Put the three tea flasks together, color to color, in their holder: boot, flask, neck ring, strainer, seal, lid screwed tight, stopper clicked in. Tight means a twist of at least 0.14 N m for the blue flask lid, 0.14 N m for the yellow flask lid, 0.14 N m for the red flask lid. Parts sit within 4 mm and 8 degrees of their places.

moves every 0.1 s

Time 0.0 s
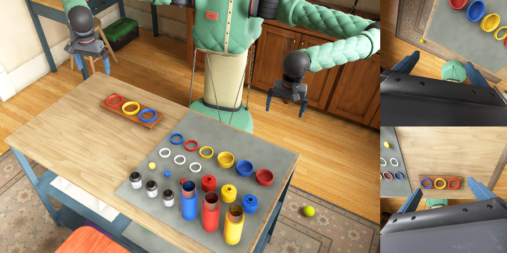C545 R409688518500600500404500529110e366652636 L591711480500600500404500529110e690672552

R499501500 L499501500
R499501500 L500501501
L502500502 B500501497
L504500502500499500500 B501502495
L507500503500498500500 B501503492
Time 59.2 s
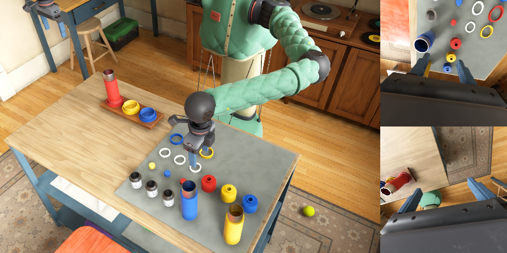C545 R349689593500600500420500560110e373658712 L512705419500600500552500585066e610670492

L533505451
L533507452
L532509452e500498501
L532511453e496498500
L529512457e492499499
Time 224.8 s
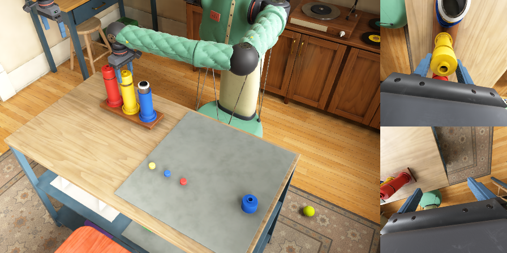C545 R349689594500600500420500560110e374657711 L431717544500600500438500421056e550669503

L500505499500546500500
L500505499500556500500e499503500
L500505498500557500500e499503500
L500505498500558500500e499503500
L500505498500559500500e499504500
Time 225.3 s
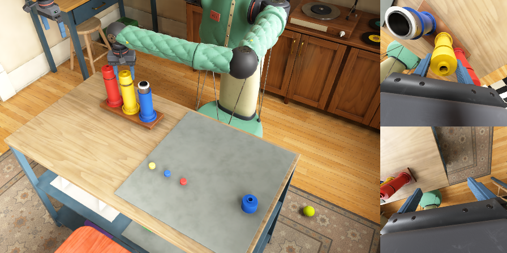C545 R349689594500600500420500560110e374657711 L431717544500600500401500510056e549673502

L500505498500558500500e500501500
L500505498500558500500
L500505499500557500500
L500505499500558500500e497502501
L500504498500558500500e500501500
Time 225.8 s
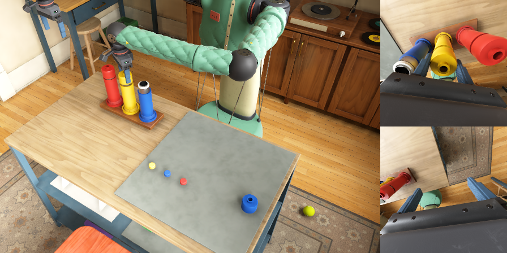C545 R349689593500600500420500560110e374657711 L431717544500600500458500591056e549675502

L500504498500558500500e500501500
L500504498500558500500e500501500
L500504498500558500500
L500504498500559500500
L500504498500558500500e498500501
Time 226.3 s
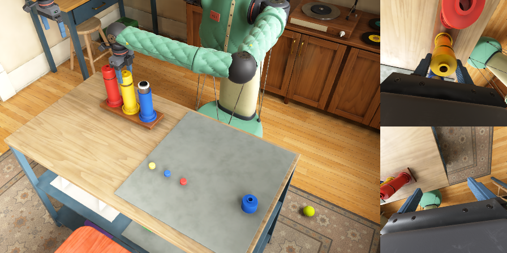C545 R349689594500600500420500560110e374657711 L431718544500600500548500588056e549678502

L500504498500557500500e498498501
L500504498500558500500e500500500
L500504498499559500500e500500500
L501504499500558500500e500501500
L500503498500558500500e498500501
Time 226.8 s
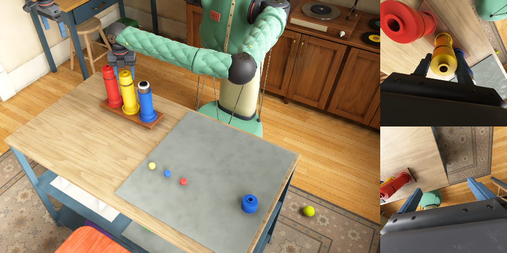C545 R349689594500600500420500560110e374657711 L431718544500600500600500494056e549679502

L500503498500558500500
L500503498500559500500
L500503499500558500500e500500500
L500503498500558500500
L500503498500559500500e498497501
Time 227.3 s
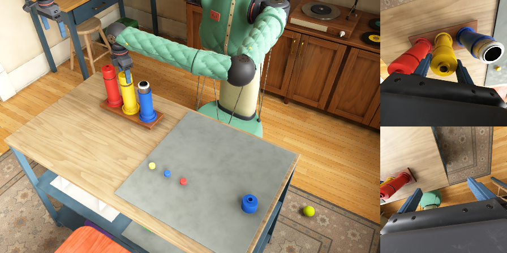C545 R349689594500600500420500560110e374657712 L431718544500600500545500411056e548681502

L500503498500558500500
L500503499500553500510
L500503499500535500500e498497501
L500503499500514500500
L500501498
